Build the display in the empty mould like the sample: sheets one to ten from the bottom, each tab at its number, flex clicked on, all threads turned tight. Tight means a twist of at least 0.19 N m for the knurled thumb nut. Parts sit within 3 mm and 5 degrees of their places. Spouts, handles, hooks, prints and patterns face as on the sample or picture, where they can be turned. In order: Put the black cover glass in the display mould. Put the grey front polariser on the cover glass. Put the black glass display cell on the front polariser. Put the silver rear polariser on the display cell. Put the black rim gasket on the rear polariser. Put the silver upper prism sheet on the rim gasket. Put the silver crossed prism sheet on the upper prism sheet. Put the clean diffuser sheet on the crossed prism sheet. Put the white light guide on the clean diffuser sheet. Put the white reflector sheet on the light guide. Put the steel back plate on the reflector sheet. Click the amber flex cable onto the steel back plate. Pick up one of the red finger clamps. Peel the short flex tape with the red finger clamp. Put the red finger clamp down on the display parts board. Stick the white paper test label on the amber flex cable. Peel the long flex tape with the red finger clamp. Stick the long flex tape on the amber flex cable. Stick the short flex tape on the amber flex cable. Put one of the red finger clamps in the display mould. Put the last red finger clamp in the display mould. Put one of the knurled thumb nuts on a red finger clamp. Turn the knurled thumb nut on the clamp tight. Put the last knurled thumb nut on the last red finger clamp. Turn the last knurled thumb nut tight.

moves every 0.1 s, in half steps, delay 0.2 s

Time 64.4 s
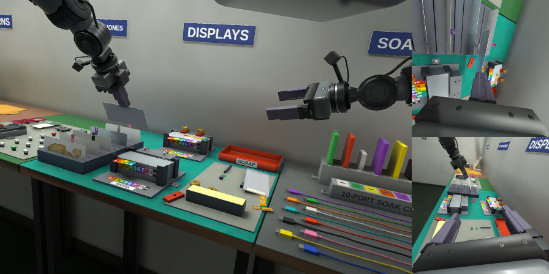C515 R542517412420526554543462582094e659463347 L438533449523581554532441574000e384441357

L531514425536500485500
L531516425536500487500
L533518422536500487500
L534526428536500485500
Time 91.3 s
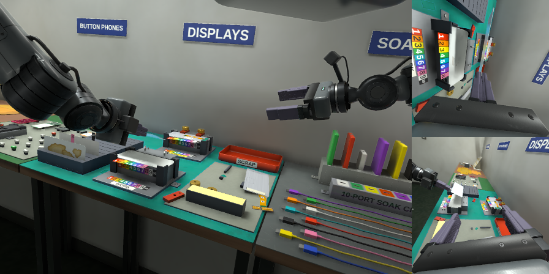C515 R542517412420526554543462582094e659463347 L461545412536535586513406532000e389463352

L525548484522498490500e563576464
L511528493e538542477
hold
L497500503500500502500
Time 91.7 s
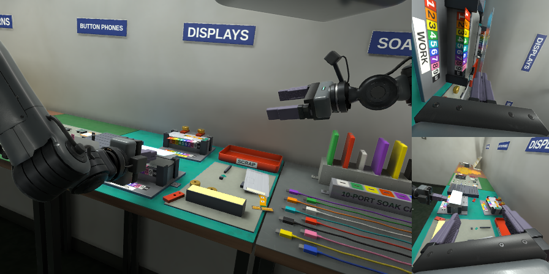C515 R542517412420526554543462582094e659463347 L468556407539514591505401512000e404486348

hold
hold
L500510500
L498520500e512510491
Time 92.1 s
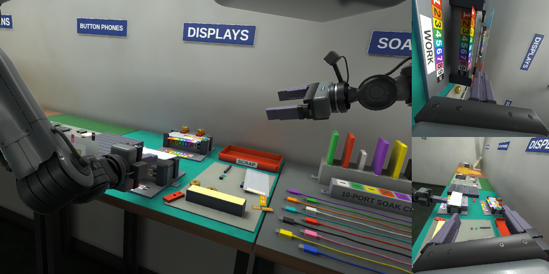C515 R542517412420526554543462582094e659463347 L469558406538510592504401509000e405488347

L500522500e515510486
L500518500500500500520e512510489
L500512500e507506494
hold
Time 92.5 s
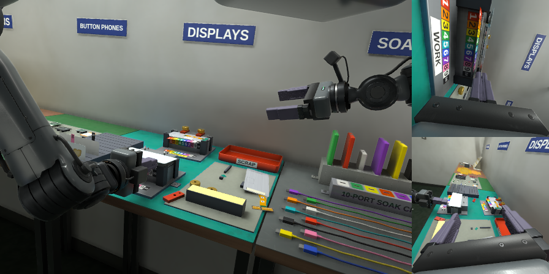C515 R542517412420526554543462582094e659463347 L469561406538510592504401509000e407490345

hold
hold
hold
hold
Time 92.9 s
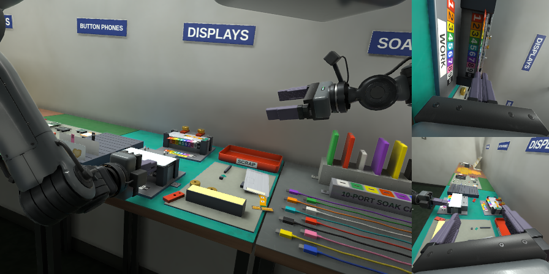C515 R542517412420526554543462582094e659463347 L469563406538510592504400509010e408491345

hold
hold
L489490480494500501500e483478481
L479478464489500505500e467454473
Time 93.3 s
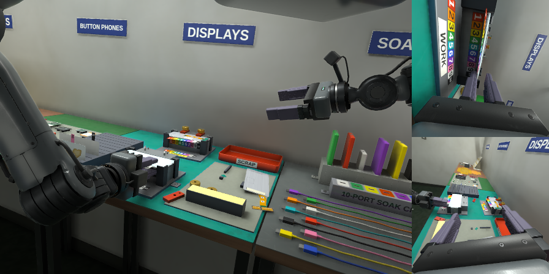C515 R542517412420526554543462582094e659463347 L469563406538510592504401509020e408491345

L477466473478500510500
L485456496470500511500
L487452507466500514500
L485454506464500515500
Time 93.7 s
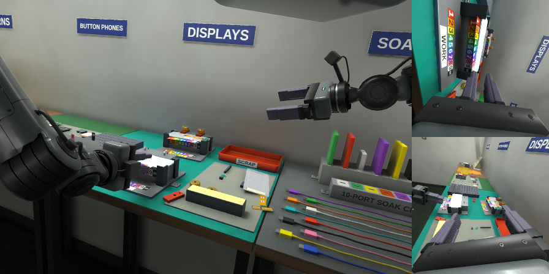C515 R542517412420526554543462582094e659463347 L465558401537524590509403522020e401481342

L480458509466500514500
L473464517466502514500
L464472523466502512500
L454480530466500512500
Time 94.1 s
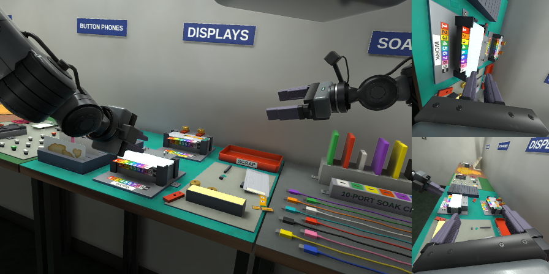C515 R542517412420526554543462582094e659463347 L462549403533547582518412544020e390460344

L443492538466500514500
L435500545466500514500
L429504546464500515500
L429504546464500513500
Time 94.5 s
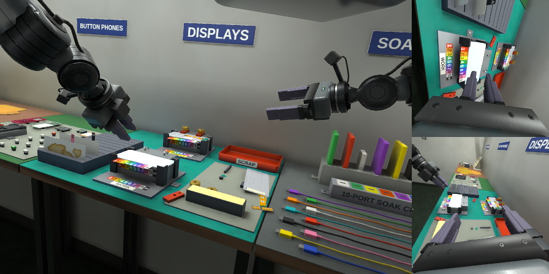C515 R542517412420526554543462582094e659463347 L452545409527570566527429565020e385440346

L429504546464500513500
L426504545464502515500
L428504542464502515500
L433504539466500514500
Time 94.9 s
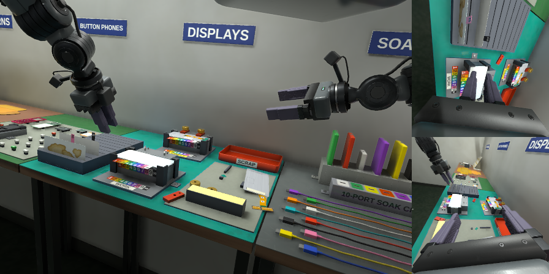C515 R542517412420526554543462582094e659463347 L434545421518589543534454582020e384432348

L453504528476500510500
L475504514485500506500
L491504504490500502500
hold
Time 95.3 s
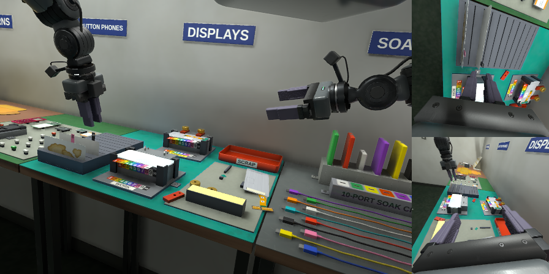C515 R542517412420526554543462582094e659463347 L422545429510596525537473589020e384441354

hold
hold
hold
L500500500
hold
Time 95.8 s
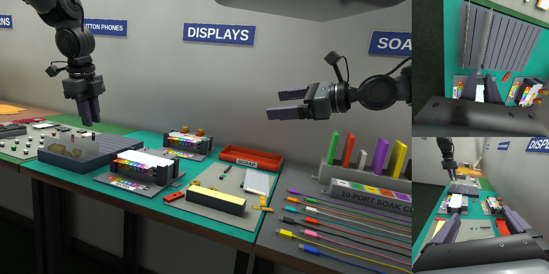C515 R542517412420526554543462582094e659463347 L421546429509597521537477590020e384443356

hold
L503506503493500504500
L504512507483500508500
L505514513476500510500
L505516513472500511500
L505524513474500512500e522552581
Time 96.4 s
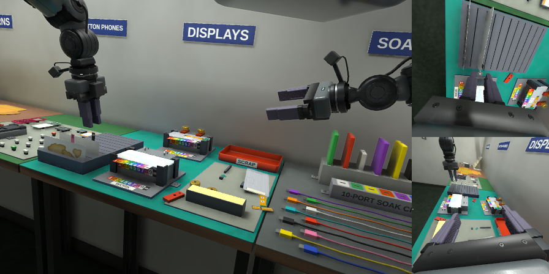C515 R542517412420526554543462582094e659463347 L421547430506599515538484591020e385448360

L504532509478500510500e522536575
L501536504487500505500e516520550
L500536498495500503500e506504523
L499522496e502500508
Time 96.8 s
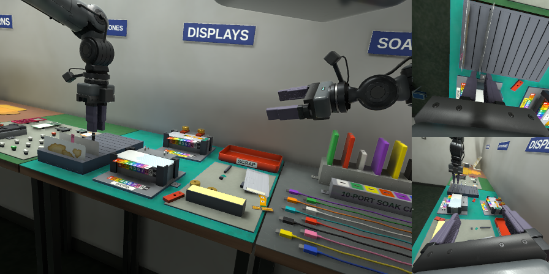C515 R542517412420526554543462582094e659463347 L422552433499600496538504592020e389460376

L500506500
hold
L500500500500500500480
hold
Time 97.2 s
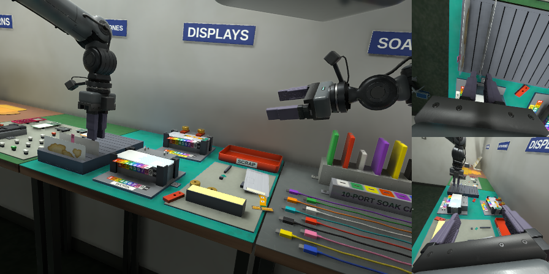C515 R542517412420526554543462582094e659463347 L422557433497600494538507592020e390460379

hold
hold
hold
hold
hold
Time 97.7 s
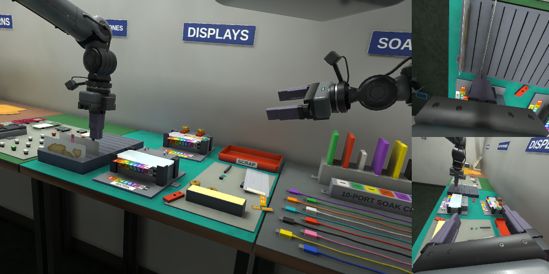C515 R542517412420526554543462582094e659463347 L422557433497600494538507592001e390460379

hold
L500466502502500500500
L500430500503500497500e483456488
L498412490515500494500e471432449
L499410478528500489500
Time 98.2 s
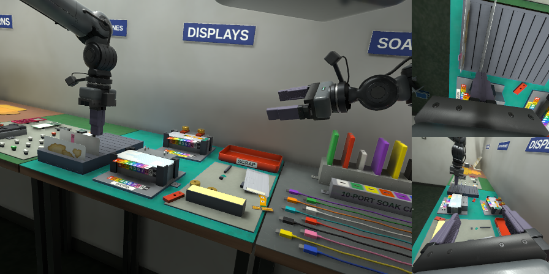C515 R542517412420526554543462582094e659463347 L423552433498600495539506592000e389459379

L502418467532500486500
L508430471533500484500
L523456476535500483500
L539480476535502483500
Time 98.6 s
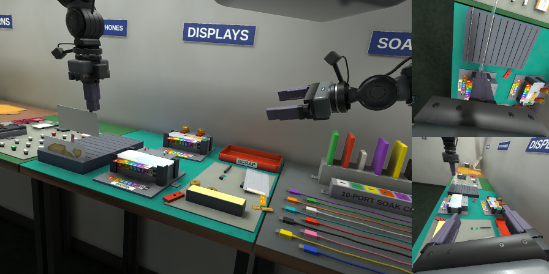C515 R542517412420526554543462582094e659463347 L423533428505599515538484591000e384442361

L553500479536502485500
L557510480536500485500
L557512480537500483500
L556512478537500485500
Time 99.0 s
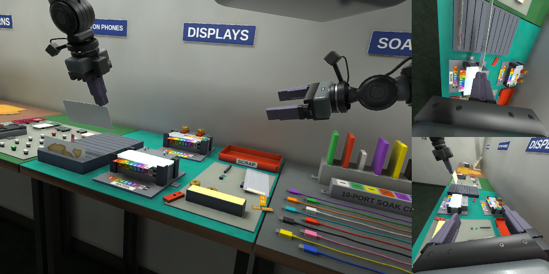C515 R542517412420526554543462582094e659463347 L432530423517590540535457583000e386427343

L555512479536498485500
L556514478536500485500
L554514477536500485500
L554512477536500485500
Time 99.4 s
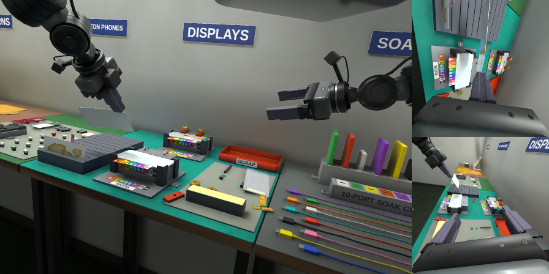C515 R542517412420526554543462582094e659463347 L443532419525576560529435570000e386425340

L554512477536500487500
L554514477536498487500
L552520477536498485500
L550530478536500485500
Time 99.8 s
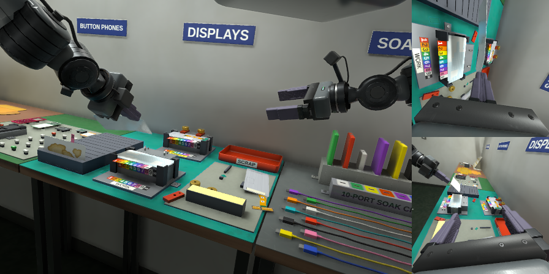C515 R542517412420526554543462582094e659463347 L455534414533554577521416550000e385440346

L546548479536500485500
L542560479534500486500e560630502
L535556481530498487500e563606479
L523546484522498490500e556576468
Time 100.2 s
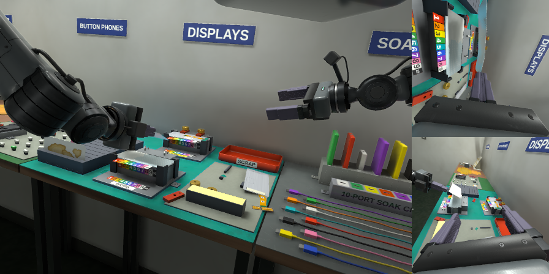C515 R542517412420526554543462582094e659463347 L468543408538524589510403522000e391467352

L510528491e534538477
hold
L499500502500500500500
L499500502
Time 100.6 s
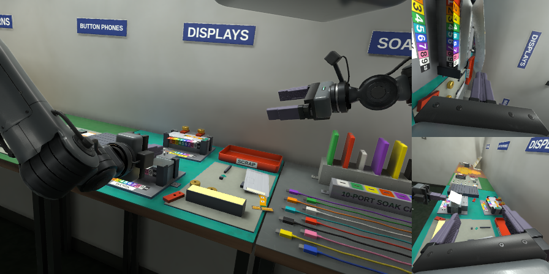C515 R542517412420526554543462582094e659463347 L472551405538510592504400509000e403485347

hold
hold
hold
hold
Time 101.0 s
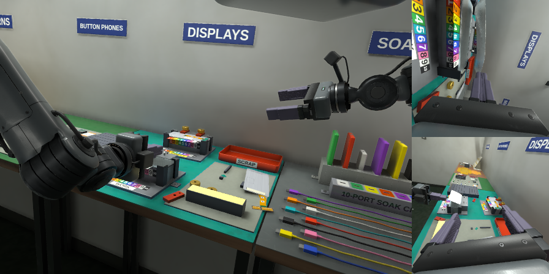C515 R542517412420526554543462582094e659463347 L472551405538510592504400509000e403485347

L498500500
hold
hold
hold
L500522500e512512491
